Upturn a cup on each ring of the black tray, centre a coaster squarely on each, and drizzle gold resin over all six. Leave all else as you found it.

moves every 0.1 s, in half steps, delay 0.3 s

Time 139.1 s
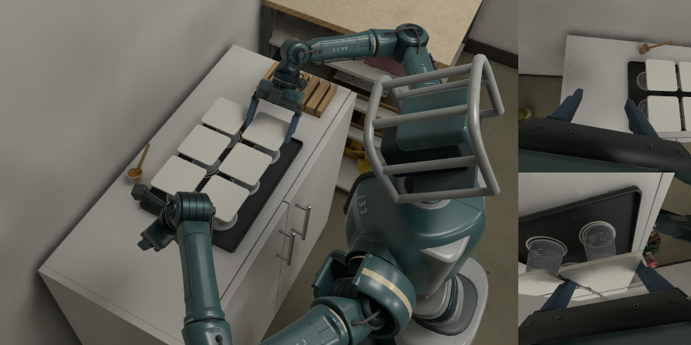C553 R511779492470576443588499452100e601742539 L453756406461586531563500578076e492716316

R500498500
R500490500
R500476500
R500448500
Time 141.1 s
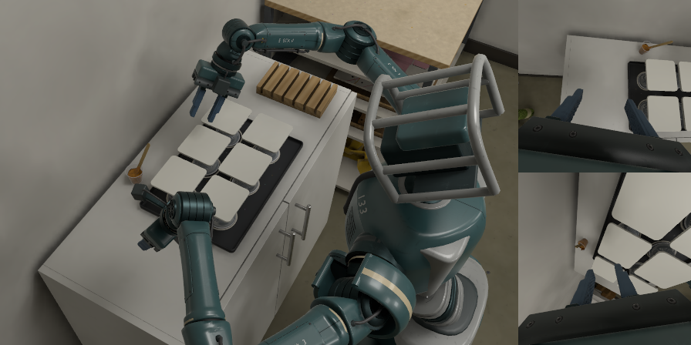C553 R468757486458582462587548508036e564730526 L453756406461586531563500578076e492716316

R420504488524476523500
R436510492524476523500
R457520496524474523500
R477538500521476522500
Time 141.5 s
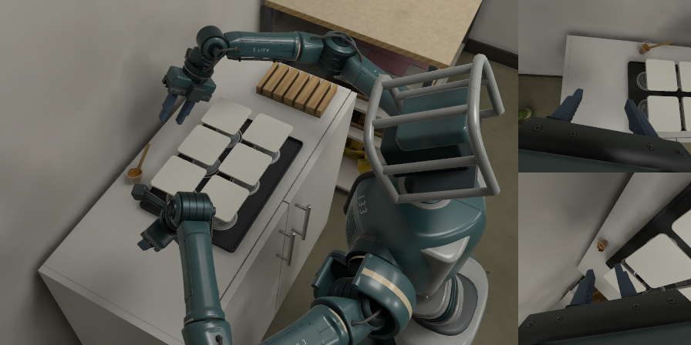C553 R452757483452581467577557529036e551730515 L453756406461586531563500578076e492716316

R491552501520478521500
R498550501514486515500
R500538500507492507500
R500520500
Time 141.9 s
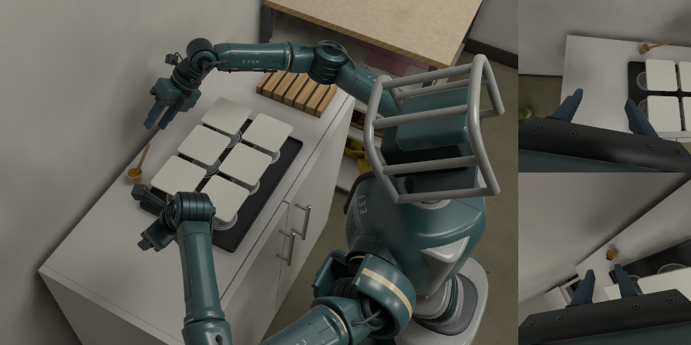C553 R442762482444578471558562553036e546732510 L453756406461586531563500578076e492716316

R500508500
hold
hold
R499508498
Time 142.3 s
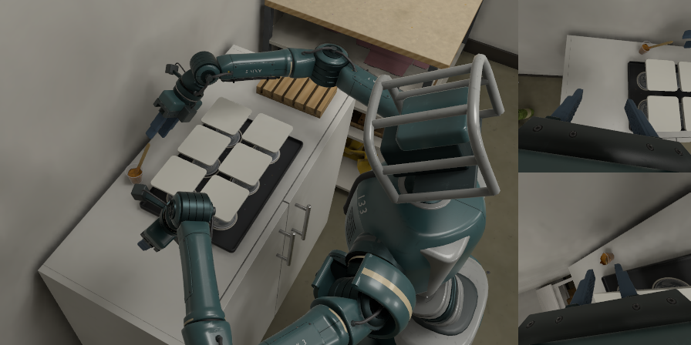C553 R442769482441576472552562560036e548737513 L453756406461586531563500578076e492716316

R494518494
R484534489
R473546484
R468550482
R466546483
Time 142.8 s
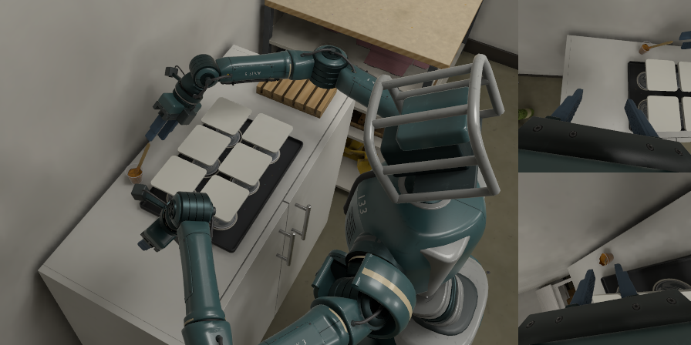C553 R441772481441576472552562559036e547738512 L453756406461586531563500578076e492716316

R477530489
R489516493
hold
hold
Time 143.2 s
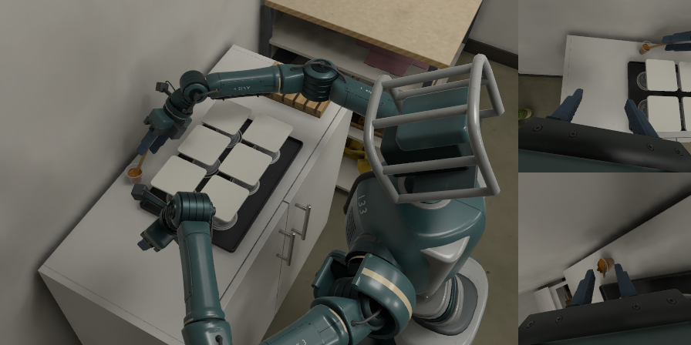C553 R435781478442576472552562559036e542743506 L453756406461586531563500578076e492716316

R498500501500500500464
hold
R500500500
hold
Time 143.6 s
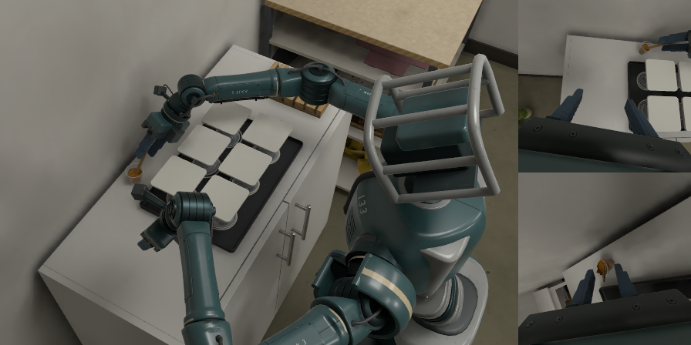C553 R434782477441576472552562559036e541744504 L453756406461586531563500578076e492716316

hold
hold
hold
hold
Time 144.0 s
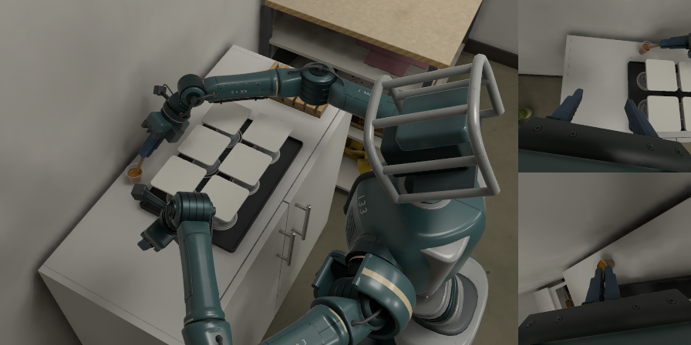C553 R434782477441576472552562559002e541744504 L453756406461586531563500578076e492716316

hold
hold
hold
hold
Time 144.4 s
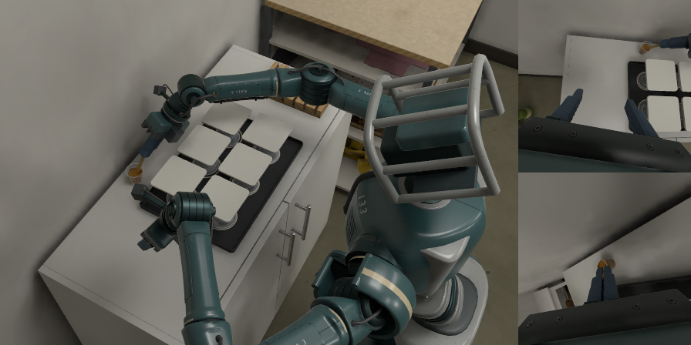C553 R434782478441576472552562559001e541744504 L453756406461586531563500578076e492716316

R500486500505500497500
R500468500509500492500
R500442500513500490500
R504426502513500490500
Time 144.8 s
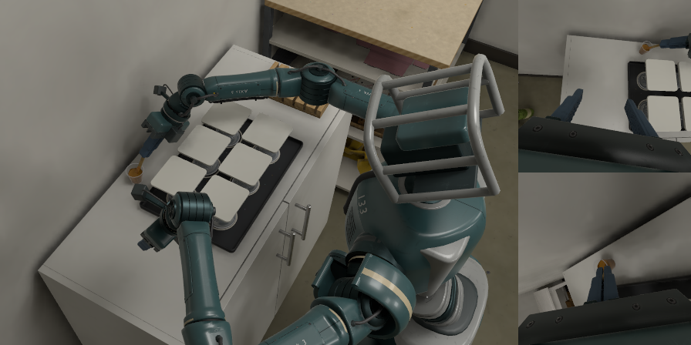C553 R434782478441576472552562559001e541744504 L453756406461586531563500578076e492716316

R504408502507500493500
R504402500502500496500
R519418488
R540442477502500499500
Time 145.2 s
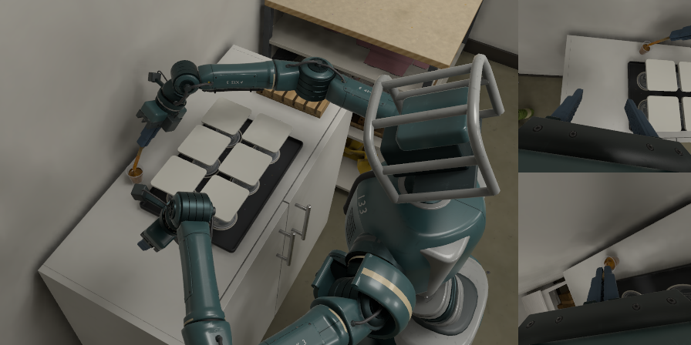C553 R434770478447582479556553564002e538736499 L453756406461586531563500578076e492716316

R564470467
R580490455
R573500436
R565502422
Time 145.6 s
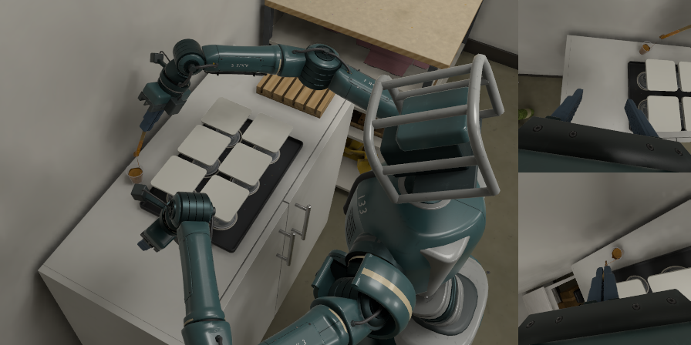C553 R440754475448583480556551565001e539726500 L453756406461587531563500578076e492716316

R574502426500500500500e526478524
R593500445
R604498455
R604500455
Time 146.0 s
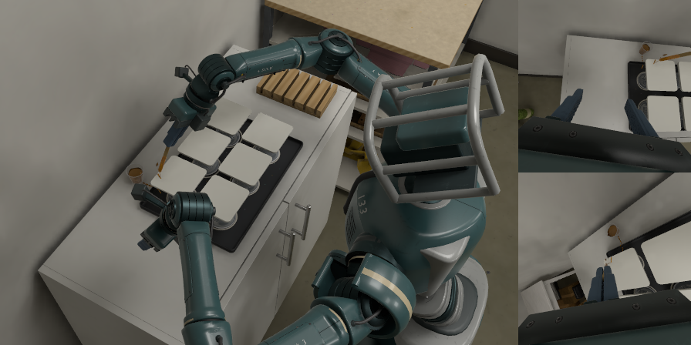C553 R456754461448583480556551565001e547724510 L453756406461587532563500578076e492716316

R603500453
R603500453
R605498454500500500500
R589498461e524474509
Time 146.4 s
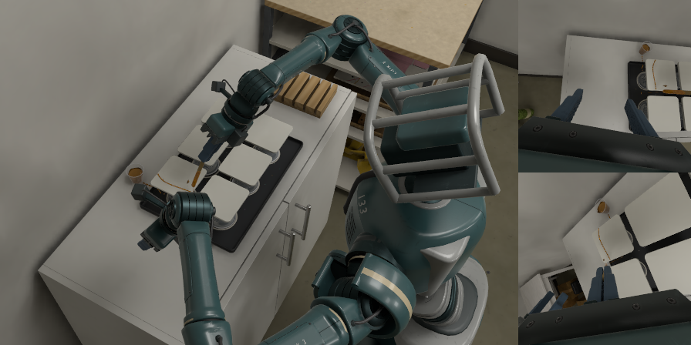C553 R477754451447583480556551565001e555719517 L453756406461587532563500578076e492716316

R523500500
R450502541
R410502563
R405502563
